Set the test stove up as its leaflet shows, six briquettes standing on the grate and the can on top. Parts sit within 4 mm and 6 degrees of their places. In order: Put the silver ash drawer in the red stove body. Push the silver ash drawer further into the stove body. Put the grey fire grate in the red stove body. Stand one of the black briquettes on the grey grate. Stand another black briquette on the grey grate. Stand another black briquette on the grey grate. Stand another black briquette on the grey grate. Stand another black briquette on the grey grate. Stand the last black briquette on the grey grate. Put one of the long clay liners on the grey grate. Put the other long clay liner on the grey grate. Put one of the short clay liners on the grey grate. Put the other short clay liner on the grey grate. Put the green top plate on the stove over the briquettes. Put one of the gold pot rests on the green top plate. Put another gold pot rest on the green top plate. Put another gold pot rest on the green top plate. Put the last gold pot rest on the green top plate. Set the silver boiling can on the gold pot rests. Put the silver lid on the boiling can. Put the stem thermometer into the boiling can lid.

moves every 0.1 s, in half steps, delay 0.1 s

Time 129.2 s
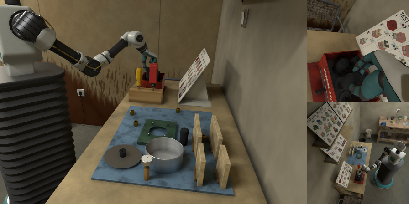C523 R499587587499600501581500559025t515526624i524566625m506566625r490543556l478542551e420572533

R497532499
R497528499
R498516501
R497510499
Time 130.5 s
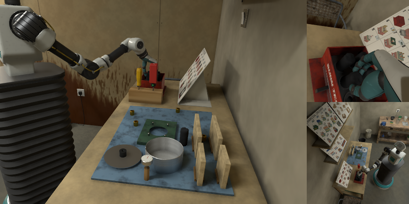C523 R499595587499600501580500560028t514524624i524567625m506567625r490543556l478542551e418575531

Rt500495500i500506500m500507500r500498504l500498504
Rt501497500m500505500r500499504l500499503
Rr500498507l501498506
R496494501r500500504
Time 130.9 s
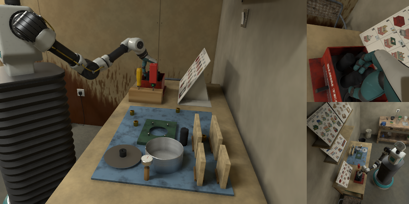C523 R499595587499600501580500560038t515520624i524573625m506574625r490542559l478540554e418575531

R496474501r500500504l500500503
R499452498r500500502l500500502
R514432485500506500500r500500502l500500502
R533426470500512500500
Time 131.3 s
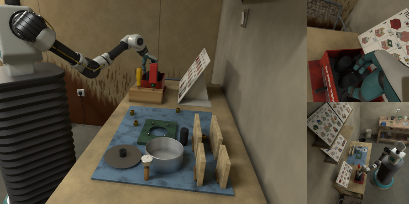C523 R499589587499600501580500560039t515520624i524574625m506574625r490541564l478540558e419573532

R552430452500520500500r500499501
R565442439500524500500r500499501
R572450431500528500500
R574456427499528498500
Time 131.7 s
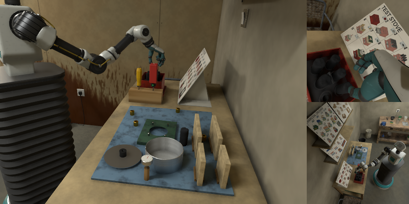C523 R512576576499600501588500547039t515520624i524574625m506574625r490540565l478539559e429567529

R573464426499530498500
R573470423499530498500
R569474421500530500500
R569476416500532500500
